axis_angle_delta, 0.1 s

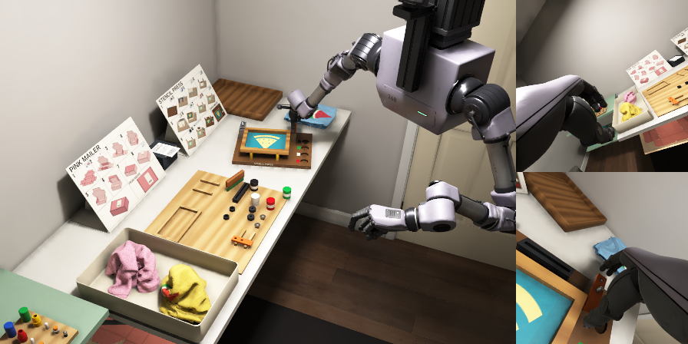R -127 -777 93, -1 0 -100, -67 -74 0, 87, tips 15 -4 125, 25 97 125, 5 98 125, -11 40 66, -27 37 60. L 434 182 412, 35 -41 -84, -54 65 -54, 40, tips 15 -19 124, 23 -74 126, 5 -74 125, -11 -40 66, -27 -38 59. Base. Camera 1360 927 1450, -49 -65 -59, -80 59 1

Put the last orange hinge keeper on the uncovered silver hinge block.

right position: 2.9 0.0 3.3; rotation: 0.06 -0.07 1.00 3.3; gripper: 7.7; thumb: 0.0 0.6 0.0; index: -0.1 -0.8 0.0; middle: 0.0 -0.7 0.0; ring: 0.0 0.0 0.0; little: 0.0 0.0 0.0
left position: 0.0 -0.1 0.0; gripper: 4.0; thumb: 0.0 -0.1 0.0; index: 0.0 0.1 0.0; middle: 0.0 0.0 0.0; ring: 0.0 0.0 0.0; little: 0.0 0.0 0.0
base: 0.0 0.0 0.0
